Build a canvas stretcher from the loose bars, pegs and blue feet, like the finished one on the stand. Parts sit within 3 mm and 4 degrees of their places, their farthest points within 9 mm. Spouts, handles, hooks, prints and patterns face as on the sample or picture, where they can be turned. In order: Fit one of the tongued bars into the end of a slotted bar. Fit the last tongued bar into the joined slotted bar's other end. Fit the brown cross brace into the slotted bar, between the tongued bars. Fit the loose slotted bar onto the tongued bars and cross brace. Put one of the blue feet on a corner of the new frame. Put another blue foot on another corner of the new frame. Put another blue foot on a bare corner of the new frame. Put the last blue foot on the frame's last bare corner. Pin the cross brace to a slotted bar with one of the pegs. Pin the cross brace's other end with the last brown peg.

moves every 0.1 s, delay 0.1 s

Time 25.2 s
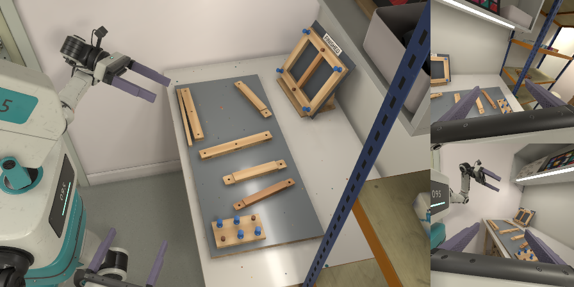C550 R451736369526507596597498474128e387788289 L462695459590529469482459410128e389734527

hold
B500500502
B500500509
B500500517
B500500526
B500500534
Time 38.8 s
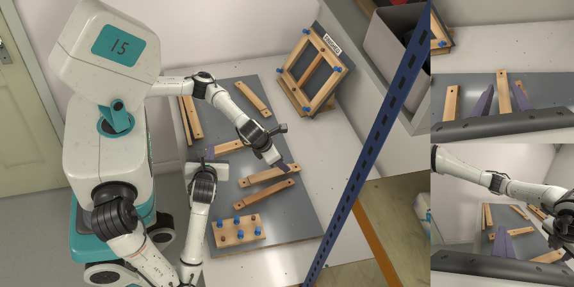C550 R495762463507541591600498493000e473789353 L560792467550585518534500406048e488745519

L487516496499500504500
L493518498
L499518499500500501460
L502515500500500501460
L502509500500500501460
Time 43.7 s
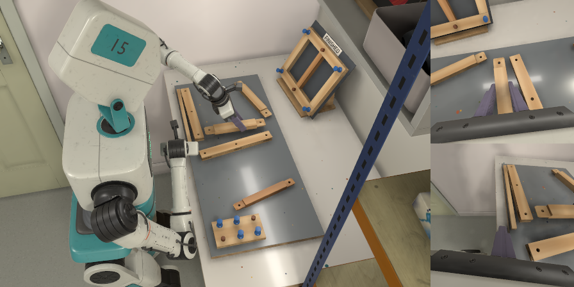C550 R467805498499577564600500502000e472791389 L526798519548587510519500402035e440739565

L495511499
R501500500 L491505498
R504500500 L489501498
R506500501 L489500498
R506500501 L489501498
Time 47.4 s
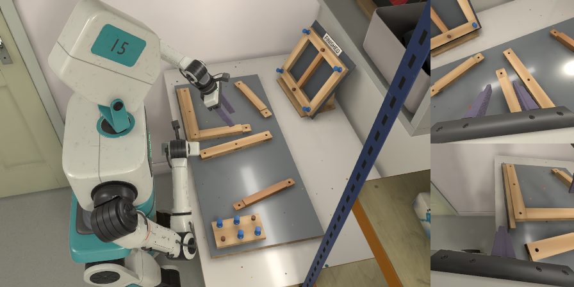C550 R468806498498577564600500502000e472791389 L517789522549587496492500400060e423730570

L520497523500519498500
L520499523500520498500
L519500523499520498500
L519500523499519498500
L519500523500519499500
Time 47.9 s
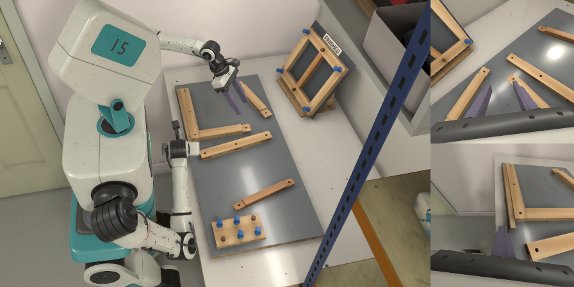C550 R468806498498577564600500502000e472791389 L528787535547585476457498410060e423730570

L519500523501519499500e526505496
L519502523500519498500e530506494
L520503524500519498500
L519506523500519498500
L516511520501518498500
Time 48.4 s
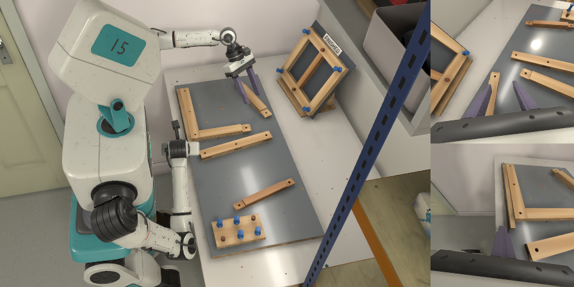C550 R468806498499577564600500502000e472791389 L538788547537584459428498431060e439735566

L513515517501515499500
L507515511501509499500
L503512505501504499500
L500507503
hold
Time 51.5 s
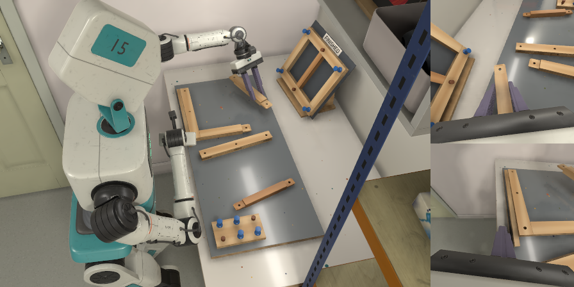C550 R465805510498577564600500502000e475786398 L543793555535584457423500437035e449737562

R496498514e508489511 L483495516499481499500
R499500506 L483497516499481500500
L483498517500481500500
R500500500 L483500517500481500500
L483500517500481500500
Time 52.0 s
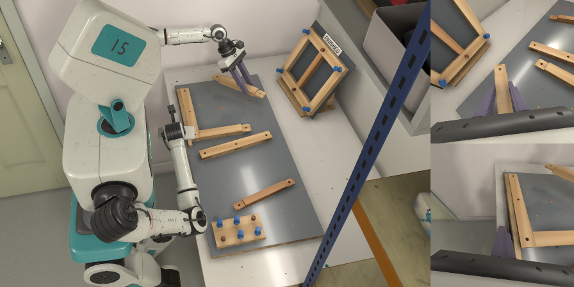C550 R464805515498577564600500502000e479781404 L535790563548583471447500415035e428733569

L483500517500482500500
L482500517499482500500
L482501517499481501500
L483502517500481501500
L483502517500481500500
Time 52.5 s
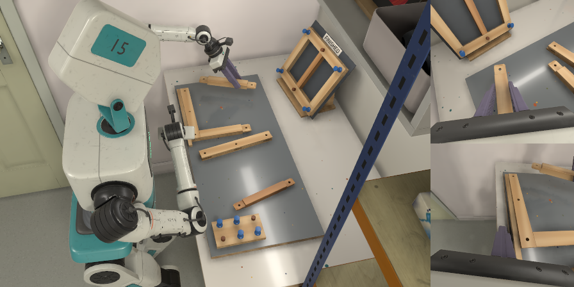C550 R463805515498577564600500502000e479781404 L524791574555583491484500401035e414726570

L483503517500481500500
L484506516500481500500
L486508513500483500500
L491509508500489500500
L496509504500495501500
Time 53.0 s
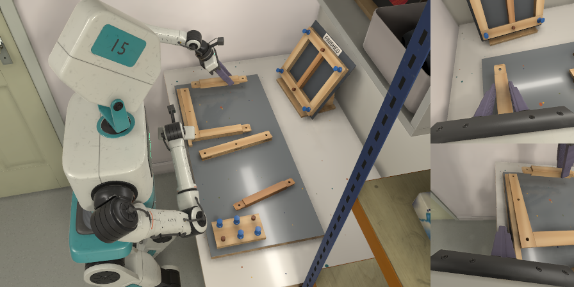C550 R464805515498577564600500502000e479781404 L516793581556583509516500401035e406721569

hold
hold
L500500500
L500500500
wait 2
R501501500e504497499 L499504500500500499500
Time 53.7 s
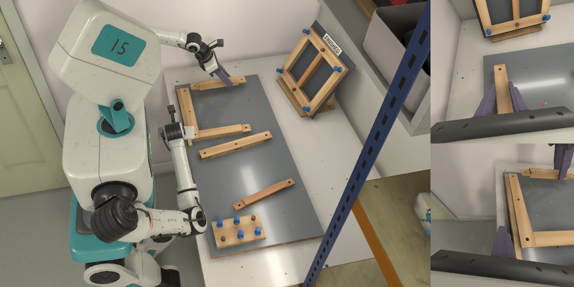C550 R464805515498577564600500502000e479781404 L515796583554583511520500402035e406721569

R503502500e507495498 L498509500
R503502500e508494499 L499513500
Re508495499 L499514500
R503500501 L496512499
R505500501 L493507498
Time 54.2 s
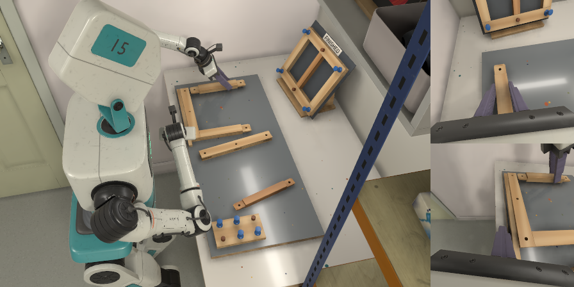C550 R465806515498577564600500502000e482778403 L514802582555583511520500402035e406721569

R505500501 L489503498
R504500501 L487501498
R504500501 L486502497
L485502497
L484502497
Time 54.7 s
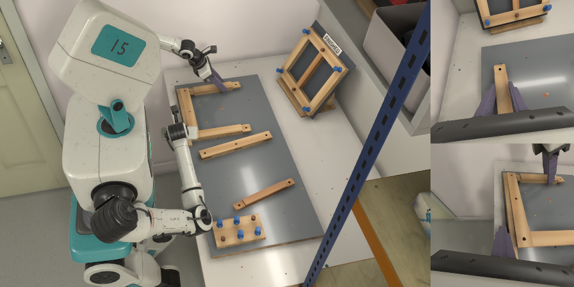C550 R466806516497577564600501503000e483778403 L509802581555583511520500402035e402718569

L484502498
L488503498
L492503499
L493504500499500501500
hold
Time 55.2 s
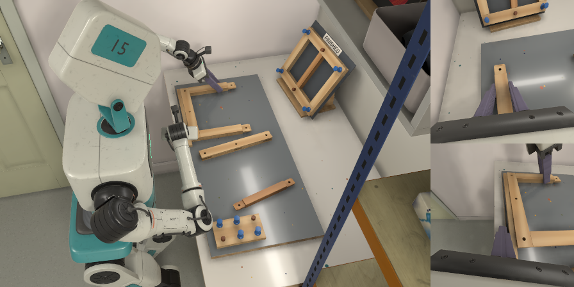C550 R466806516497577564600501503000e483778403 L504802580556582511519500402035e399715567

hold
R500500500 L496503500
R496500500 L498502499500500501517
L499501499
R497499500
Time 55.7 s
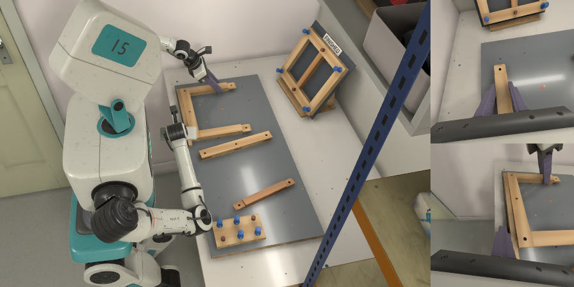C550 R465806516498577564600500503000e483778403 L504803580555583511519500402035e399715567

hold
R500500499 L500499500
R500500493 L500495500
R500500484 L500489500
R503499471 L501479498500499500500e493499498
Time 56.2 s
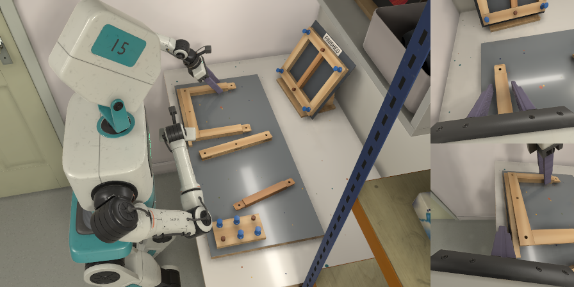C550 R464806514498577564600500502000e483778402 L504801580555583510519499402052e398714567

R507499463 L503471494
R507499468 L507471482500498500500
R505499478 L510477471
R502500489 L515486461500498500500
L517494455500497500500
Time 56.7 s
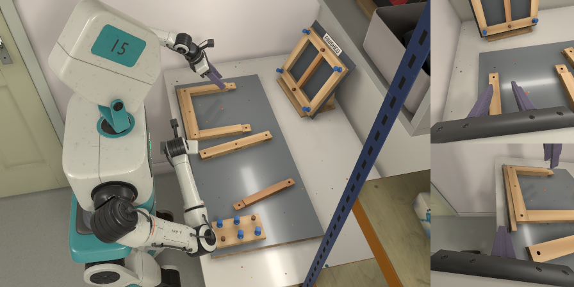C550 R467805498498576564600500502000e487781388 L507788571555583512522500403052e396714567

L518498452500497500500
L519500451500497500500
L519501450500497500500
L518500451500497500500
L518500451499497500500
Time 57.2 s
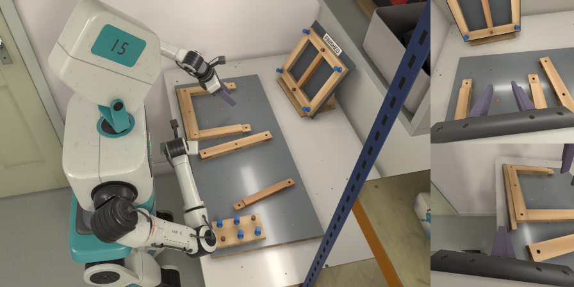C550 R467805498498577564600500502000e487781387 L517787544554583516528500404052e413725570

L518500451499498501500e552528493
L518501451500498501500e557523487
L518501451501497500500e558523481
L518500450500497500500
L518500450500498500500
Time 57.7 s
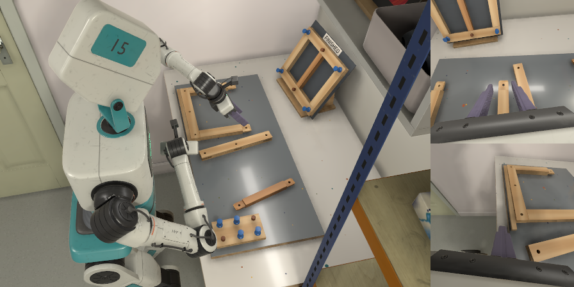C550 R467805498498577564600500502000e487781387 L527787517553583519533500406052e442740564

L519501451500498500500
L519500451500497500500
L518500450500497500500e546501461
L518500450500498500500e543486463
L518500450500498500500e540477463
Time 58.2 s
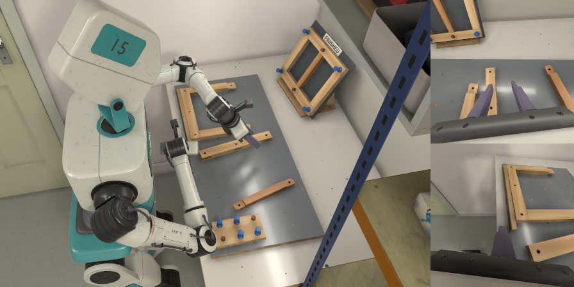C550 R467805498498577564600500502000e487781387 L536787492552583521538500407052e470747544

L518500451499497500500e536477459
L518500451499497500500e531479456
L518500451500498500500e525486455
L517502453500498499500e519495454
L515505456499498499500
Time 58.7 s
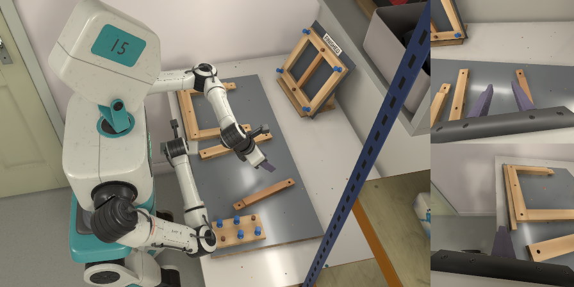C550 R467805498498577564600500502000e487781387 L546787465550583524543501410052e489736520

L513511464499498500500
L510516474
L506516486
L502512495
hold
